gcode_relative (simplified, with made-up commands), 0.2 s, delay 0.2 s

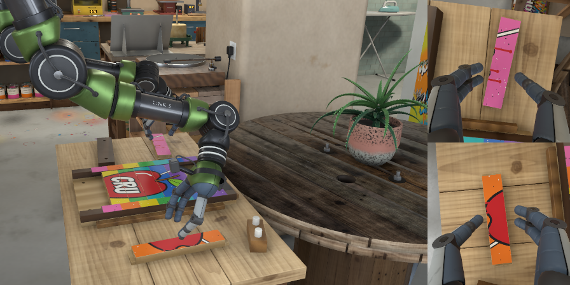R 415 -310 844, -47 4 -88, 1 100 4, 52, tips 0 -35 145, 12 34 147, -12 34 146. L 517 251 844, -4 39 -92, 100 2 -3, 53, tips 0 36 146, 12 -34 147, -12 -34 147. Base. Camera 172 -1131 1356, 34 87 -36, 94 -35 3

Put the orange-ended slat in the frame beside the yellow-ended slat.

T1 G91 G1 X-0.8 Y-0.3 Z-0.1 A0.0 B0.0 C0.0 S52.4
T2 G91 G1 X0.0 Y0.0 Z0.0 A0.0 B0.0 C0.0 S52.3
